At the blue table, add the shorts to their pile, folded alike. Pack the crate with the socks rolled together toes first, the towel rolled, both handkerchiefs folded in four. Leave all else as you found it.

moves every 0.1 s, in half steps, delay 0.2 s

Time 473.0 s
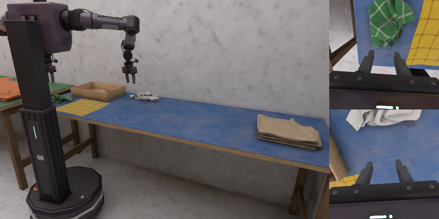C521 R434602676505599513585502448049e450497606 L277602675500600500592500460043e210502668

L517512460506520508500
L520514454508526509500
L520518454508530509500
L519522458508530509500
L515526466508528509496
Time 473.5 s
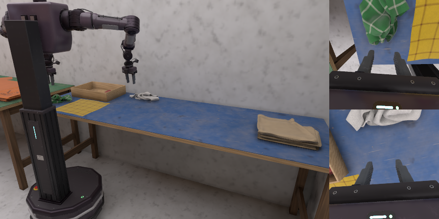C521 R434602676505599513585502448049e450497606 L282605665494600506581509443040e219508676

L513528472510528510494
L508528478510528510500e561532527
L507530482508530509500e557528519
L505532488508530509500
L501534493510528510495
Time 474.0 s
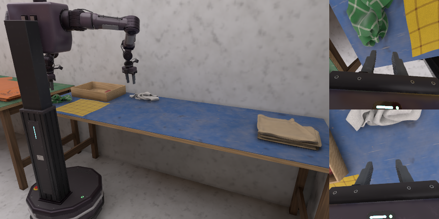C521 R434602676505599512585502448049e450497606 L286612659488598517561521424034e235518683

L498538499512526510500
L498540506515526507500
L494546511516526506500
L493548515515526507497
L493540515512522505500
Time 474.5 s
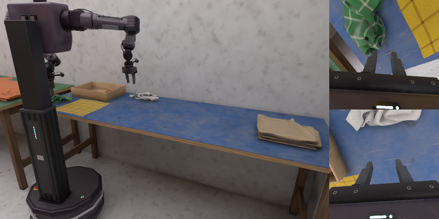C521 R434602676505599513585502448049e450497606 L285623659486594532538535414029e244525683

L494528513509514502500
L495516509506508502500
hold
hold
hold
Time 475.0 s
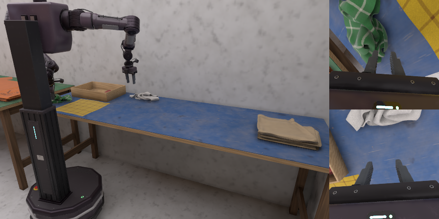C521 R434602676505599513585502448049e450497606 L284629662487590541525543413026e248526684

L498502499493498496500e491480505
L499504502485498496497
L499506504479498493500e467454512
L500508503472496490500e449456499
L500510503468496489500e441464490
L500514503470498489500e446478484
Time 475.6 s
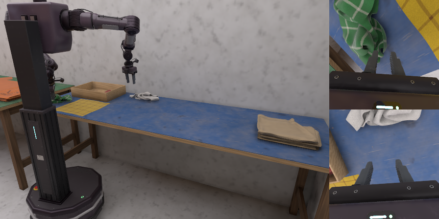C521 R434602676505599513585502448049e450497606 L284630663490595529528531409023e241517686

L500516503481498492500e462494484
L500520503491498495500e477506487
L497526503496500499500e486518486
L497530500497500500497e488526483
L497528500e490522484
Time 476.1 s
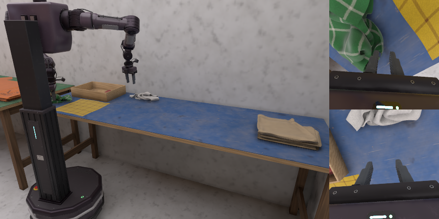C521 R434602676505599513585502448049e450497606 L285634664496599510532511406023e232517682

L497522500501500498500e495516488
L498512499
hold
hold
hold
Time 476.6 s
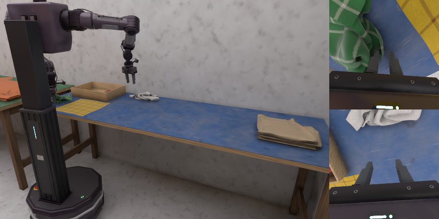C521 R434602676505599513585502448049e450497606 L284639665497599510532510406020e231520680

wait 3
L500502500500500500496
L499502502e494506492
Le491504492
L497502500
hold
L499502502500500500496
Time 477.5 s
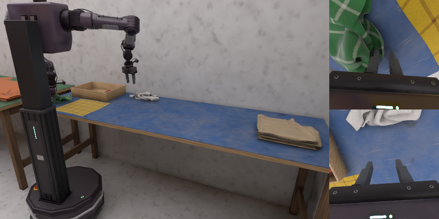C521 R434602676505599513585502448049e450497606 L284639665497599510532510406016e230521679

hold
L497502500500500500497
L497502500
L497502500500500500497
hold
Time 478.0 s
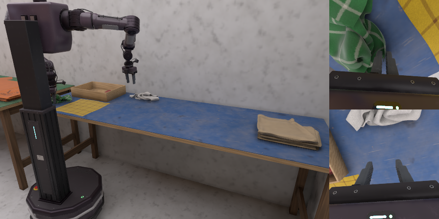C521 R434602676505599513585502448049e450497606 L284639666496599509532510406008e230521679

L498502499500500500497
hold
hold
R497500497504496501500 L499492502500500497506
R495498496506494502500 L498482506499500494500e475490487
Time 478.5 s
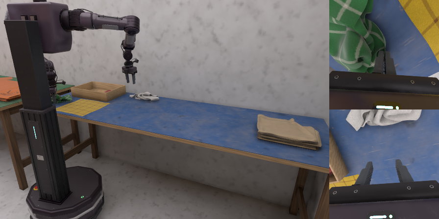C521 R434602676505599513585502448049e450497606 L284639666496600509532510406002e230521679

R494496492509490502500 L500474510498500493500e460486480
R489494491510488503500 L497466513495500491500
R489494491512488505500 L496460517496502489500
R488492493513486503500 L498458519496502489500
R489492491513486503500 L498456519495500491500
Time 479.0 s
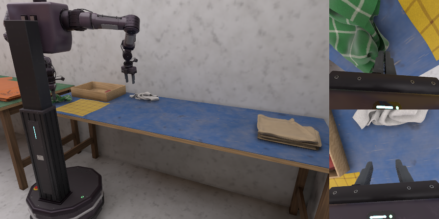C521 R432601675501598521590508457049e451496598 L283631669504600507532505405002e220515674

R489492491513486503500 L498454519493500489500
R488494490513484503500 L498454519494502485500
R488492490515484504500 L498452522494502482500
R488492490515484504500 L497450523491502482500
R486492491515484504500 L498446522491502482500
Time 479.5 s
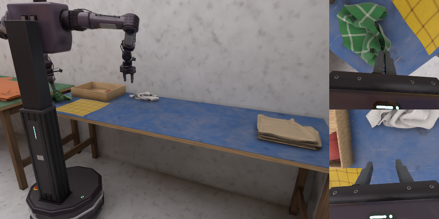C521 R429598672494594533595516472049e451495587 L283618675516599501531496405002e210506667

R486492491516482506500 L498444522493500484500
R486490489516482506500 L501444521493500484500
R486490489515484504500 L502442517491502482500
R486490489516482503500 L503440515491502480500
R485490487519480505500 L506438515489502478500
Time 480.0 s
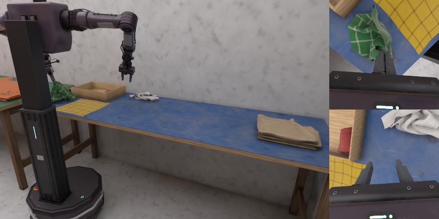C521 R426595670484588544597523490049e450493578 L283602681532594493528484405002e202498658

R485490487521480507500 L505438512489502475500
R485490487521478507500 L505436509489502475500
R482488488519476505500 L507434511489502475500
R483488489519478505500 L507432511489502475500
R483488486521478507500 L507430511489502475500
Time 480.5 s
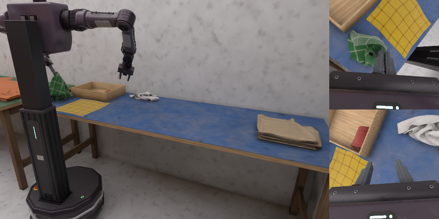C521 R421592667469578555595527515049e447491570 L285583685552584484521469407002e198494650

R483488486521478507500 L506428508488502474500
R483488486521478507500 L508428506488502474500
R482488488521478507500 L506426508489502475500
R482488488519478505500 L506426508489502475500
R483490486519478505500e501506496 L506426508491502477500
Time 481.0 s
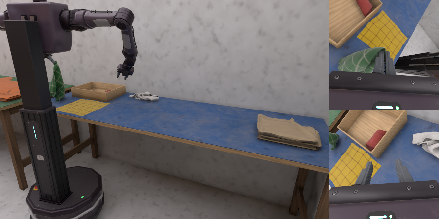C521 R417588664453564560588527540049e446490567 L287563688570567475510455411002e196493646

R483490486521478507500 L508426506491502480500
R482488488521478507500 L506424505492502481500
R483490486519478505500 L506424505492502481500
R482488488519478505500 L508424506491502482500
R482488488521476507500 L508422506491502482500
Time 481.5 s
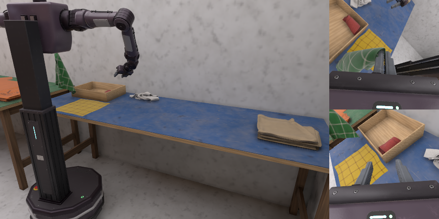C521 R412585661437550559576522562049e446491567 L288541690581550469500447415002e195491644

R485488487521476507500 L506420505492502481500
R485490487519478505500 L506420505492502481500
R483488486519478505500 L505420504491502482500
R482488488521478507500 L505418504491502482500
R482488488521478507500 L507418504492502481500
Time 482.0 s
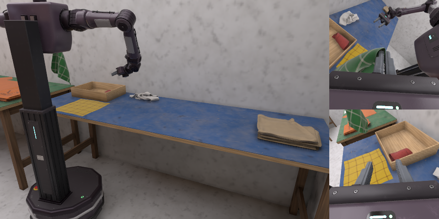C521 R408581658422536552559512580049e448492572 L290519692587533464489442420002e195491643

R483490486519478505500 L507420504492502481500
R486492489515482504500 L504434501494500485500
R491494492510488503500 L503454500496500489500
R494498495506494502500 L501476498
L498494499
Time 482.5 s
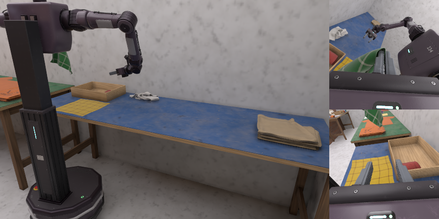C521 R404578655413525542543501590049e449494576 L292499693590519461479439423002e195490642

L498500499498500499500
hold
hold
hold
hold
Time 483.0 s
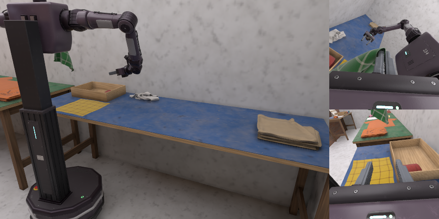C521 R403578655412524541543501590049e449494577 L292498694590517461479439424002e195490642

hold
hold
hold
hold
hold
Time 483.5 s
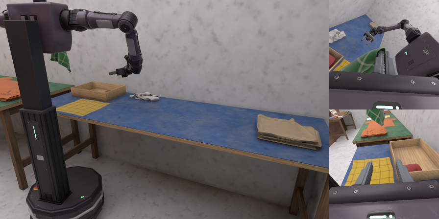C521 R403578655412524541543501590049e449494577 L292498694590517461479439424002e195490642

hold
hold
hold
hold
hold
